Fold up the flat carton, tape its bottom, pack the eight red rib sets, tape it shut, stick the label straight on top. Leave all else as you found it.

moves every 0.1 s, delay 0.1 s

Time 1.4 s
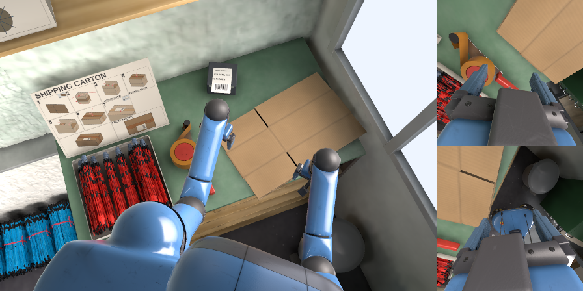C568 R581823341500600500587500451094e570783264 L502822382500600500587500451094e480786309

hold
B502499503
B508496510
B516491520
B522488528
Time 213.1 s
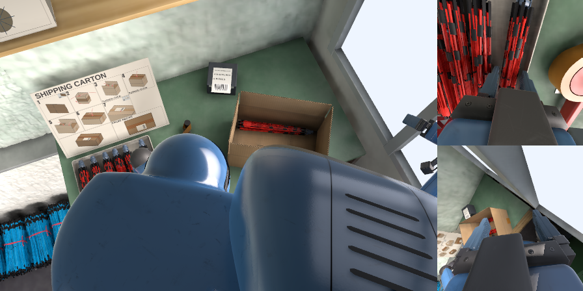C568 R644745359496577563588533466094e610754276 L439849360496599511594500533047e490764295

L500502500
hold
hold
L500500500500500500460
L499500500500500500460
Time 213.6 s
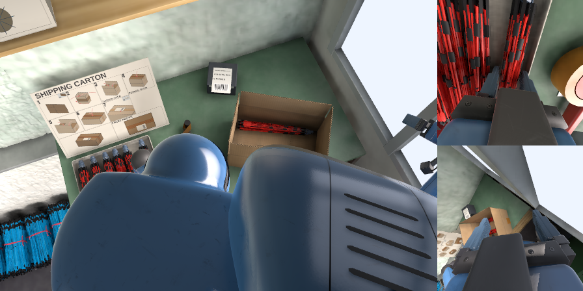C568 R644745359496577563588533466094e610754276 L439851360496599512594500533047e489764296

L499500500500500500460
hold
hold
L500499500500500500460
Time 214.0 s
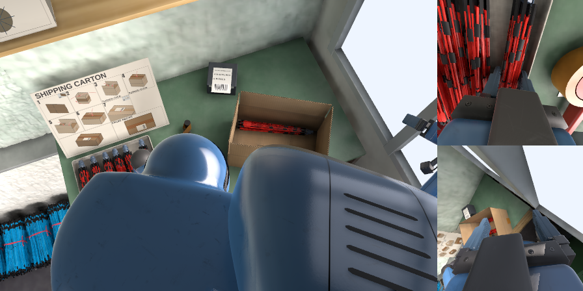C568 R644745359496577563588533466094e610754276 L439851360496599512594500533041e489764296

hold
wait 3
L500484499
L500469499
L501464500
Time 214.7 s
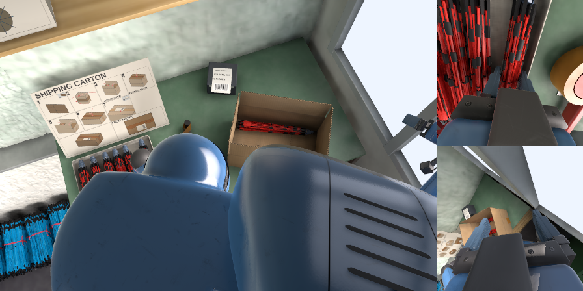C568 R644745359496577563588533466094e610754276 L439849360496599512594500533041e490764295

L504465501500501500500
L518469509500510500500
L533473518500521499500
L540473522500527499500
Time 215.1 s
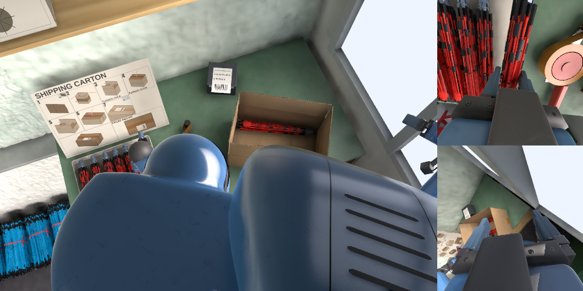C568 R644745359496577563588533466094e610754276 L443833361496599512596500527041e493764291

L541469522501529501500
L536463521502530503500
L532457520503531504500
L530453521504531505500
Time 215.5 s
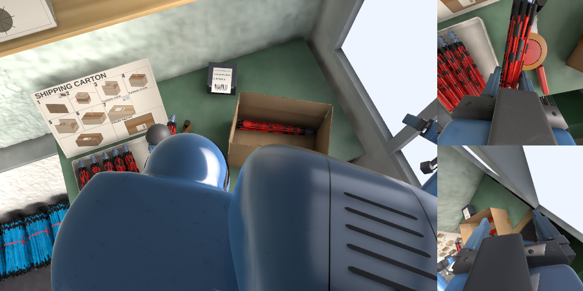C568 R644745359496577563588533466094e610754276 L460819370499599514599503484041e492764289

L530452522505530506500
L535456524505529506500
L542462525504529505500
L549470523503528504500
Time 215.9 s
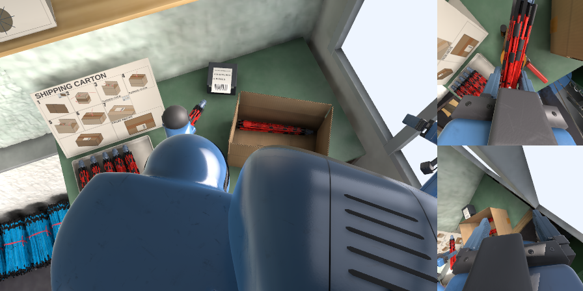C568 R644745359496577563588533466094e610754276 L474799380498598521581514443041e490764292

L555477520503527502500
L560483517503526501500
L562488513502525501500
L563493508502524500500
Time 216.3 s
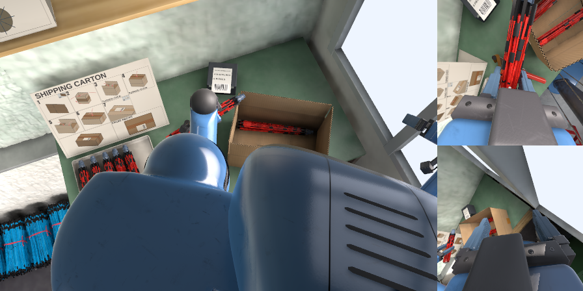C568 R644745359496577563588533466094e610754276 L494789387502597525554520418041e490764300

L564496505501523500500
L564499502501524500500
L563502500501524500500
L559504500501523501500
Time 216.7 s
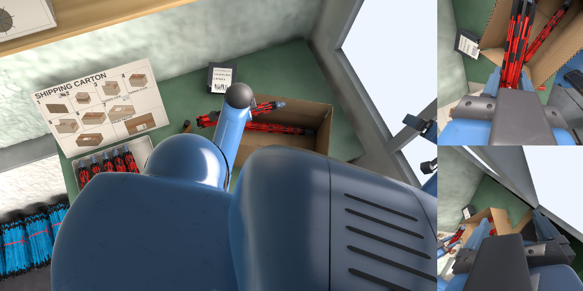C568 R644745359496577563588533466094e610754276 L526786390510596525516523404041e494763308

L554506500501522501500
L548510503500516501500
L542514506500510501500
L531520506499505500500
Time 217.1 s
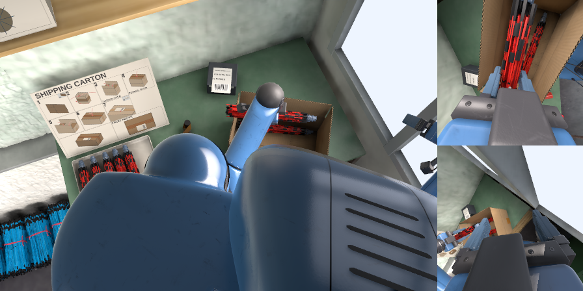C568 R644745359496577563588533466094e610754276 L550789390515596521486524404041e501761314

L520527504498501500500
L509534502496500500500
L502539500494500500500
L500544499493500501500
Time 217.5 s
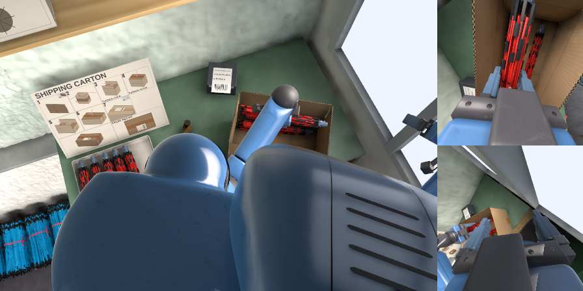C568 R644745359496577563588533466094e610754276 L560801392515597517482520404041e505760318

L500547499493500501500
L499548499493500501500
L499548498493500501500
L499548498494499501500
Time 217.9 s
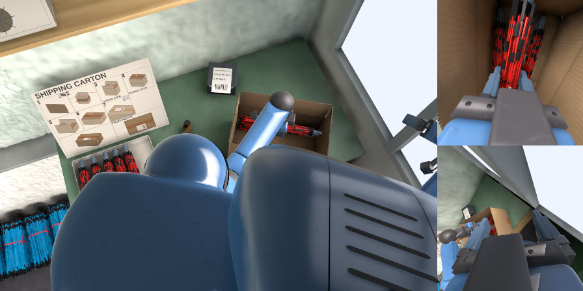C568 R644745359496577563588533466094e610754276 L560822391514599506481508402041e507758322

L499546498495500501500
L500537499497500501500
L500528500
L500523499500500500500
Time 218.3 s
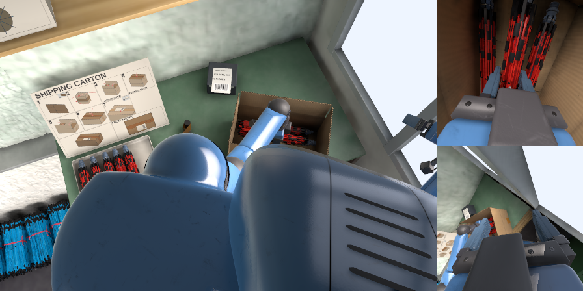C568 R644745359496577563588533466094e610754276 L560842391512599498482500402041e512754330

L499519496
L497510488
L496503479
L496500479
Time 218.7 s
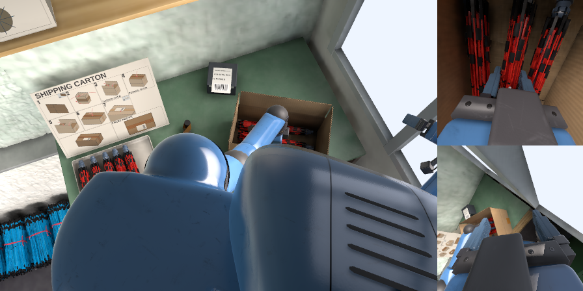C568 R644745359496577563588533466094e610754276 L559850388512599498482500402041e513753331

L497499486
L500499500
L503499513
L504499523
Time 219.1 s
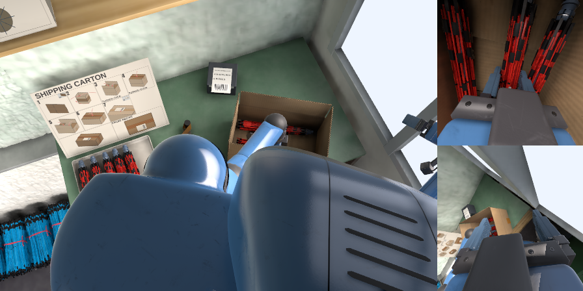C568 R644745358496577563588533466094e610754276 L558850383512599498482500402041e510756325

L504500525
L503499516
hold
hold
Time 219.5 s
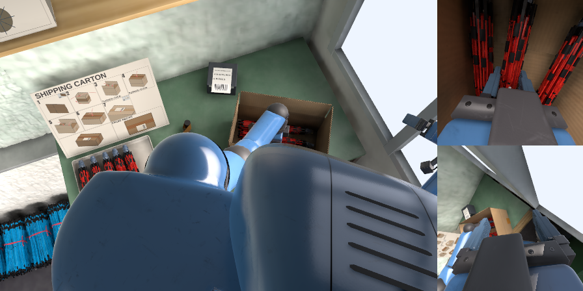C568 R644745359496578563588533466094e610754276 L560850392512599497481499402041e516750336

hold
hold
L500500501500500500510
L500501501500500500506
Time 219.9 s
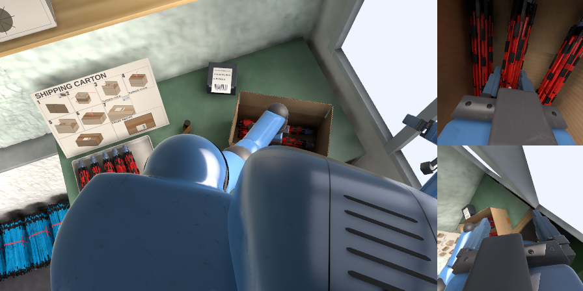C568 R644745358496577563588533466094e610754276 L560850391512599498482500402041e515751335

hold
hold
hold
L500499499
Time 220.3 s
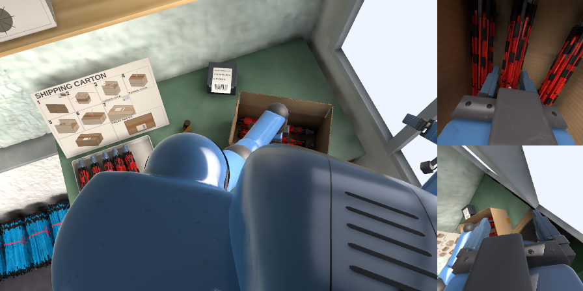C568 R644745359496577563588533466094e610754276 L560850392512599498482500402047e516750336

L500497500
L500483499
L500467498501500500500
L499458498502500500500
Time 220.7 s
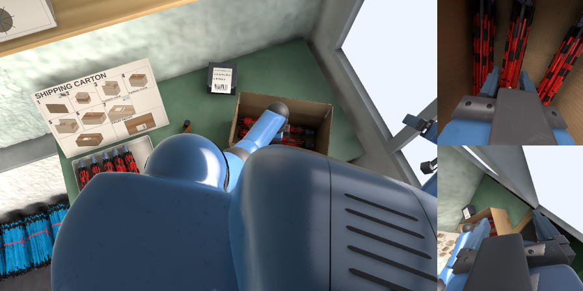C568 R644745359496577563588533466094e610754276 L560847392512599498482500402047e514752333

L499451499504500499500
L500447500506500499500
L500445501507500499500
L500446502508500499500
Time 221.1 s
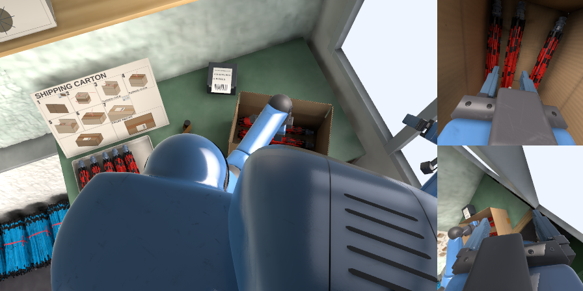C568 R644745359496577563588533466094e610754276 L560826392513599504482507402047e508758323

L498447501508499499500
L487452499507496500500
L466462497505489501500
L449470495503483501500
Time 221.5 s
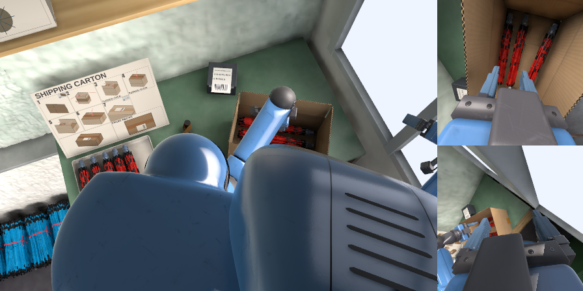C568 R644745359496577563588533466094e610754276 L557803392514598517485519403047e504760317

L442476492501480501500
L441480490500478501500
L440483489500477501500
L440487487500476501500
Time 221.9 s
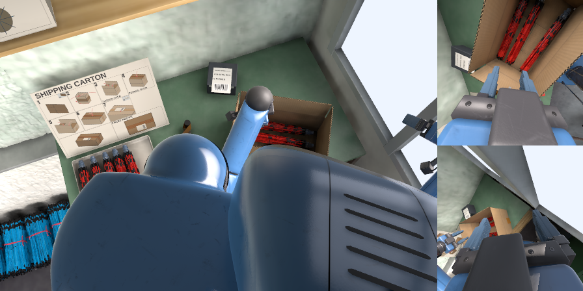C568 R644745359496577563588533466094e610754276 L536792389509597522509522403047e496763309

L439493486499475500500
L439500485498473499500
L439506484498472499500
L440512484498472499500
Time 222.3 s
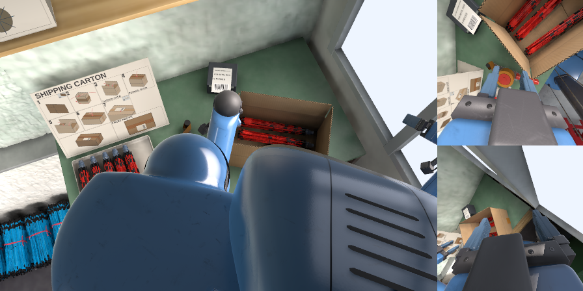C568 R644745359496577563588533466094e610754276 L507788383500597523549520415047e490764299

L442518484497472498500
L444523483497472497500
L446527481498472496500
L449530480498472496500
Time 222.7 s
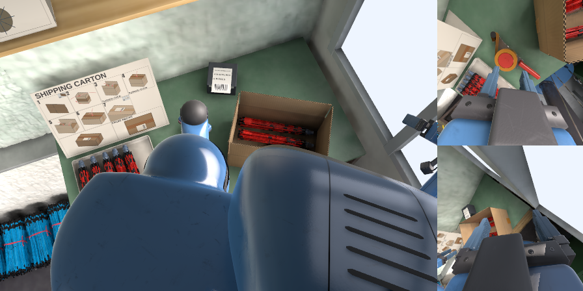C568 R644745359496577563588533466094e610754276 L481795377496598518580514442047e490764291

L450532479498472497500
L452533478499472497500
L453533476499473496500
L453532476499473496500
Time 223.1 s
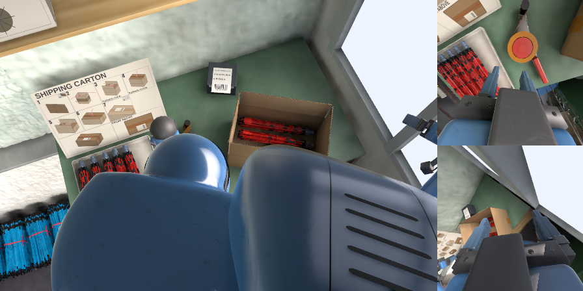C568 R644745359496577563588533466094e610754276 L459809368496599514598507480047e493764287

L453530477500474497500
L455526478500476498500
L459520480500479499500
L467514485500484499500
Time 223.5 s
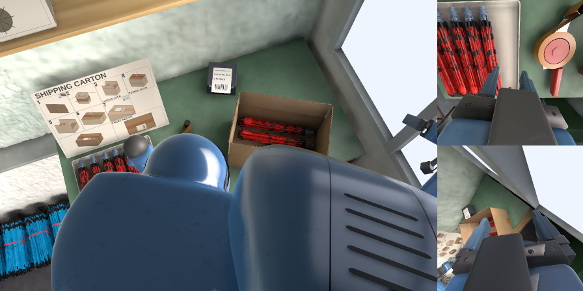C568 R644745359496577563588533466094e610754276 L438822358497599512598501519047e493764291

L483507492500492500500
hold
hold
hold
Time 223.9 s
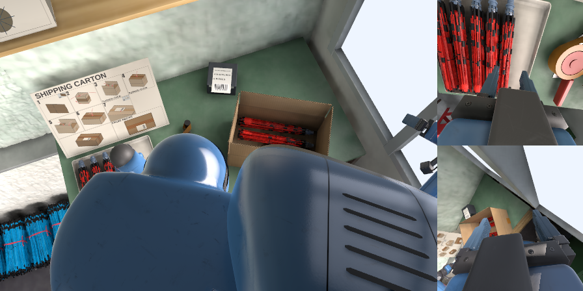C568 R644745359496577563588533466094e610754276 L430826354496599512594500533047e492764294

hold
L497513501500498500500
L494526503500496500500
L494530504500495500500
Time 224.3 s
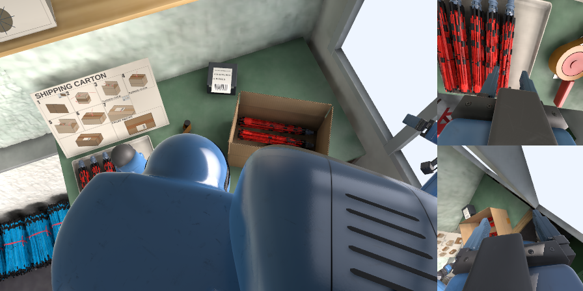C568 R644745359496577563588533466094e610754276 L430828354496599512594500534047e491764294

L495529504500496500500
L497526502500498500500
L501521500500499500500
L506511502
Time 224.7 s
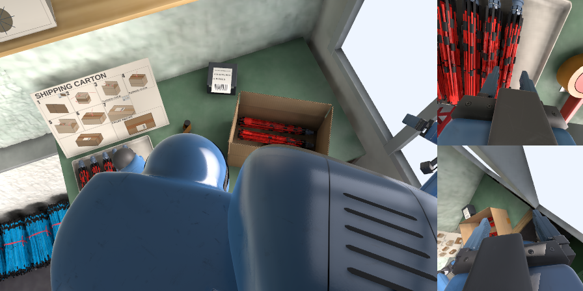C568 R644745359496577563588533466094e610754276 L427841356496599511592500539047e488764297

L510503504
L513501505
L511500505
L502500502
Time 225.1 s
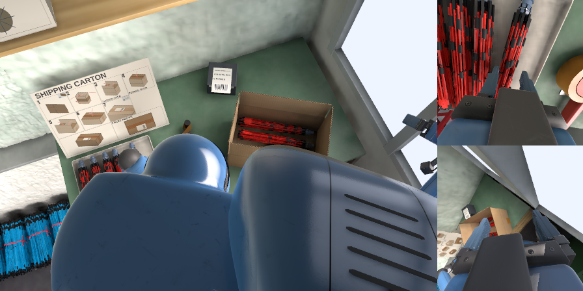C568 R644745359496577563588533466094e610754276 L431844357495599511592500540047e488764297

L494502497
L494507497
L498513499
L500515500
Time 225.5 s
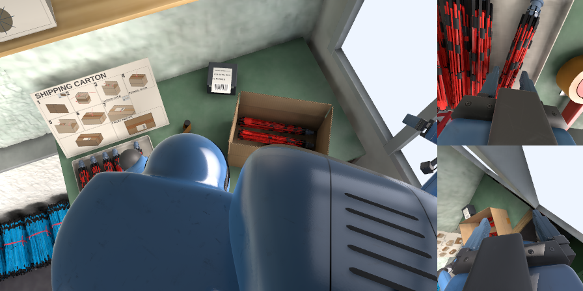C568 R644745359496577563588533466094e610754276 L431846357495599511592500540047e488764297

L500514500
L500508500
L500502500
hold
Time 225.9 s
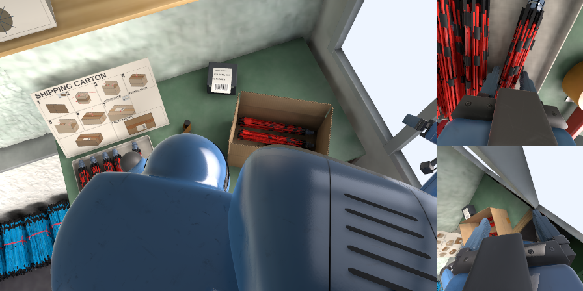C568 R644745359496577563588533466094e610754276 L431851357495599511592500540047e487764298

hold
L500500500500500500460
L500500500500500500460
L500499500500500500460
hold
L500500500500500500490
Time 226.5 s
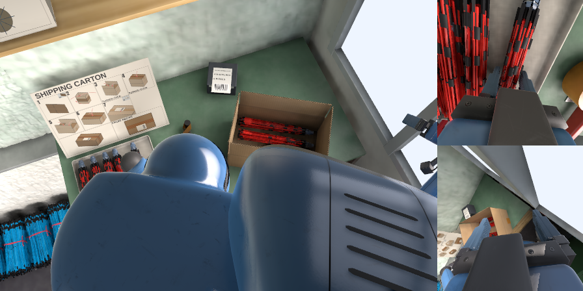C568 R644745359496577563588533466094e610754276 L431851357495599511592500540041e487764298

L500500500500500500490
L500500500500500500490
L500500500500500500490
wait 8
L500485500
L500469500
L500464499
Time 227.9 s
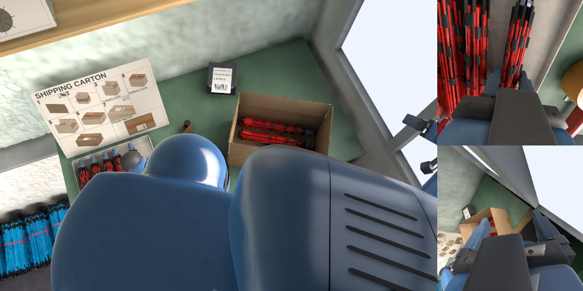C568 R644745359496577563588533466094e610754276 L431849357495599511592500540041e487764298

L503465501500501500500
L519473509500509500500
L536480519501519500500
L545480525503525501500
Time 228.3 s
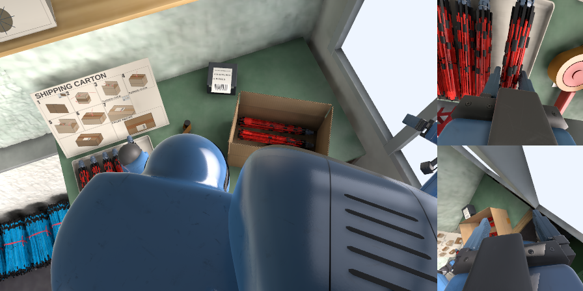C568 R644745359496577563588533466094e610754276 L434834359496599512594500534041e491764294

L547475528505529501500
L545468529506530502500
L541462530506529503500
L539458528506529503500
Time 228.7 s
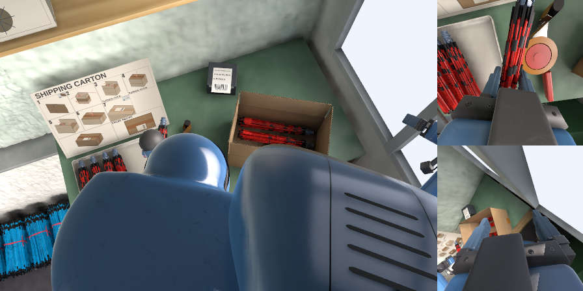C568 R644745359496577563588533466094e610754276 L454823371499598519600503493041e493764289

L539457526507529503500
L541458523506529504500
L544459520505530505500
L549463515503530505500
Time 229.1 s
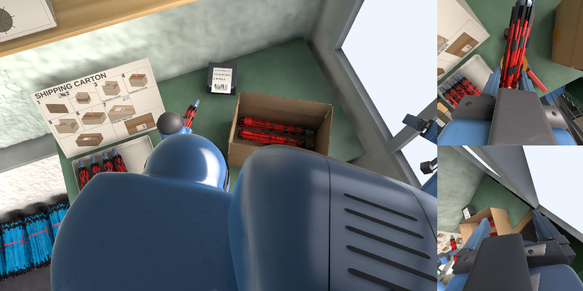C568 R644745359496577563588533466094e610754276 L472804381503596527587511451041e491764290

L553469510502530505500
L557476505501530505500
L560481502500530505500
L562487499500529504500
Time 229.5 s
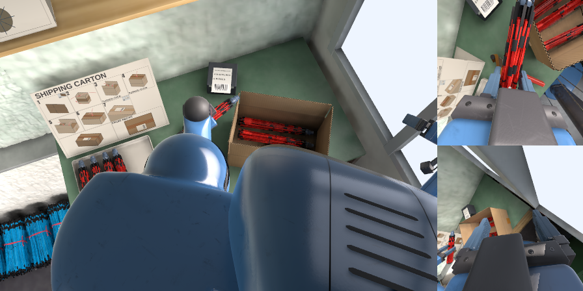C568 R644745359496577563588533466094e610754276 L495790386507596528555520419041e489764295

L563493497500528504500
L563498496500527504500
L562500495500525503500
L556502496501521501500
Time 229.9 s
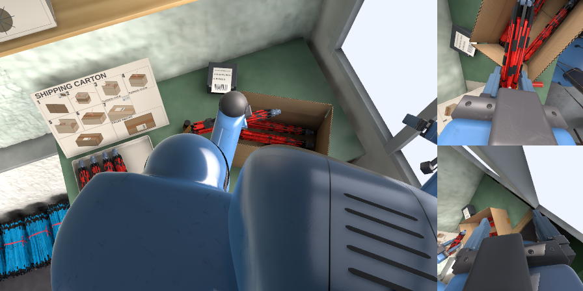C568 R644745359496577563588533466094e610754276 L523787384511596524515523404041e492764302

L549504497501518500500
L545506498500514500500
L543508500500510500500
L537514503500506500500
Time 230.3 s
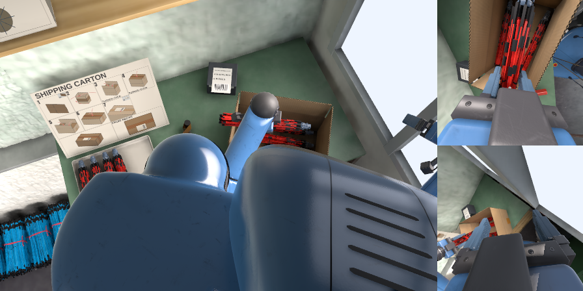C568 R644745359496577563588533466094e610754276 L545789382515596522487523404041e497763307

L529521505499502500500
L517528504497501500500
L506535501495500500500
L500542500494500500500
